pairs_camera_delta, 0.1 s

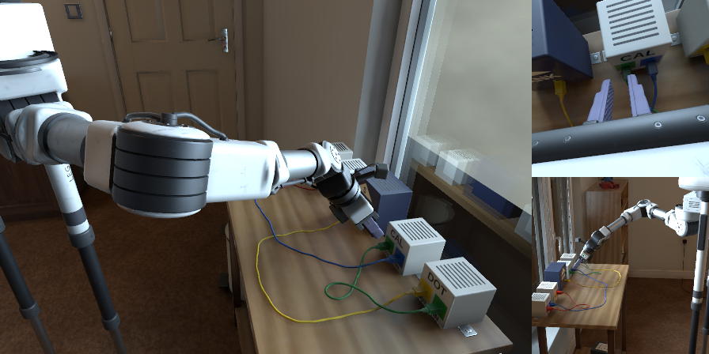R 237 113 755, 61 63 48, 20 47 -86, 22. Base. Camera 538, 0 -88 -47

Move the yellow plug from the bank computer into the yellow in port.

position x=-13 y=-24 z=+44 rotation rx=+0.0 ry=+0.0 rz=+0.1
